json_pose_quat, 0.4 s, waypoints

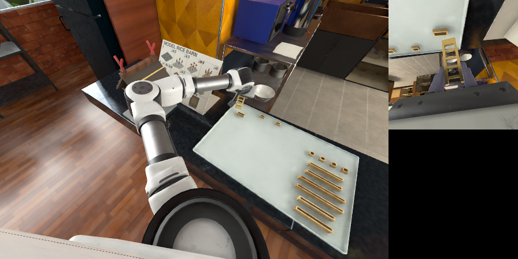R 882 -146 151, 59 -20 -79, 32 95 0, 35. Base. Head 8 52. Camera 244 10 650, 61 9 -79, 14 -99 0
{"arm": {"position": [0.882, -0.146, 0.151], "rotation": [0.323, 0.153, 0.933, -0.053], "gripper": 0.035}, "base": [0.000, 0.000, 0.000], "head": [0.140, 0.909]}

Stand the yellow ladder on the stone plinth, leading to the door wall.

{"arm": {"position": [0.875, -0.090, 0.182], "rotation": [0.327, -0.061, 0.943, 0.018], "gripper": 0.025}}
